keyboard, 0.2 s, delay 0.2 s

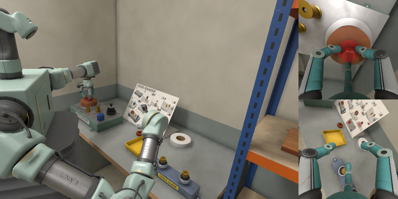R 41 443 757, 2 57 82, 100 0 -3, 72, tips 0 -44 147, 38 22 147, -38 22 147. L -466 545 1382, 1 100 0, -100 1 -1, 41, tips 0 29 146, 25 -14 146, -24 -14 146. Base. Camera 1486, 2 36 93, 100 -5 0

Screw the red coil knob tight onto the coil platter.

R> x1 L> a1 q23 x2
